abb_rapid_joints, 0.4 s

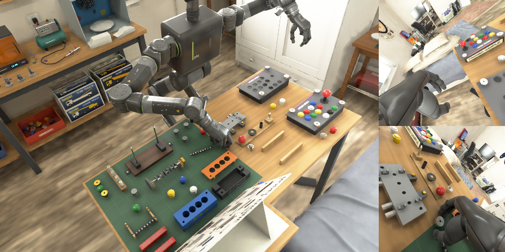R joints 83 68 -81 109 74 -51 14, 511 -270 816, -1 -1 -100, 86 50 -1, 37, tips 15 21 124, 24 73 125, 6 73 125, -10 40 66, -22 39 60. L joints 91 88 -56 127 78 -86 46, 407 380 993, 0 1 -100, -99 -16 0, 32, tips 15 -23 124, 24 -70 125, 6 -70 126, -10 -40 66, -21 -39 60. Torso joints 195. Base. Camera 1110 -812 1735, -59 39 -70, 63 77 -10
T_ROB_R: MoveAbsJ [83.1,67.8,-81.4,109.2,74.4,-51.0,14.1], vmax, fine, tool0;
T_ROB_R: g_MoveTo 37.4;
T_ROB_R: Set_thumb [14.9,20.8,124.4];
T_ROB_R: Set_index [23.9,73.3,125.4];
T_ROB_R: Set_middle [6.4,73.0,125.3];
T_ROB_R: Set_ring [-10.4,40.1,66.1];
T_ROB_R: Set_little [-21.6,39.1,59.9];
T_ROB_L: MoveAbsJ [90.9,88.2,-56.0,127.1,78.5,-86.4,46.5], vmax, fine, tool0;
T_ROB_L: g_MoveTo 31.6;
T_ROB_L: Set_thumb [14.6,-23.4,124.3];
T_ROB_L: Set_index [24.0,-69.8,125.4];
T_ROB_L: Set_middle [6.0,-70.4,125.7];
T_ROB_L: Set_ring [-10.3,-40.3,65.8];
T_ROB_L: Set_little [-21.3,-38.7,59.8];
Set_torso [194.8];
Set_base [0.0,0.0,0.0];

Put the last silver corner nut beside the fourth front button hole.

T_ROB_R: g_MoveTo 24.5;
T_ROB_R: Set_thumb [15.0,27.5,124.4];
T_ROB_R: Set_index [23.9,65.9,125.4];
T_ROB_R: Set_middle [6.4,65.6,125.4];
T_ROB_R: Set_ring [-9.9,40.3,66.3];
T_ROB_R: Set_little [-21.1,39.9,59.4];
T_ROB_L: g_MoveTo 32.1;
T_ROB_L: Set_thumb [14.8,-23.5,124.3];
T_ROB_L: Set_index [24.0,-69.2,125.5];
T_ROB_L: Set_middle [5.9,-70.2,125.6];
T_ROB_L: Set_ring [-10.3,-40.3,66.0];
T_ROB_L: Set_little [-21.0,-38.7,59.8];
Set_base [-0.1,-0.2,0.0];
